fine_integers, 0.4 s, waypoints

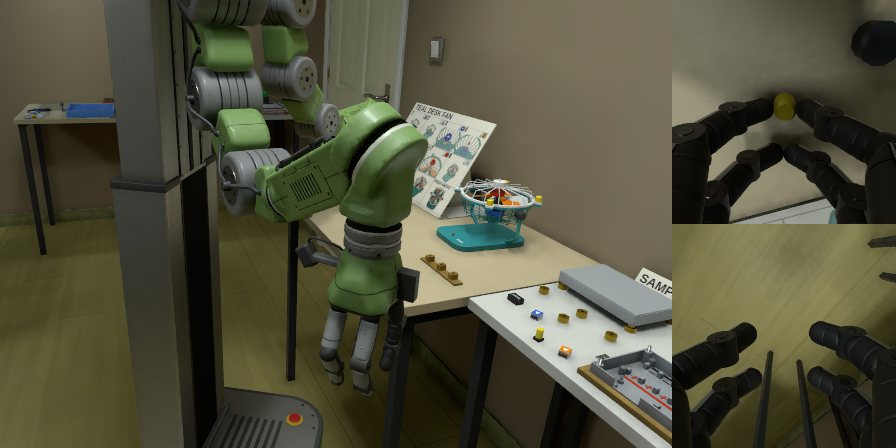R 352 -518 155, 0 0 -100, 34 94 0, 35, tips 19 -26 146, 18 25 147, -18 25 147, -18 -25 146. L 282 621 22, 7 1 -100, -11 99 0, 14, tips 18 15 147, 18 -15 147, -18 -7 147, -18 8 147. Base. Camera 373 -1008 516, -11 93 -36, 99 14 5
35224,-51833,15488,5483,30902,43,3515,1889,-2571,14606,1842,2545,14667,-1842,2522,14653,-1842,-2488,14634,28235,62109,2180,-1711,30706,128,1446,1844,1550,14703,1842,-1496,14679,-1842,-750,14688,-1842,781,14690,0,0,0

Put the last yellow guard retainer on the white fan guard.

35245,-51891,15434,5478,30884,86,3510,1888,-2587,14609,1842,2577,14675,-1842,2554,14661,-1842,-2520,14642,31766,58568,5180,-7245,29888,274,0,1845,-29,14034,1842,739,13744,-1842,1233,13605,-1842,-1201,13606,1,12,1
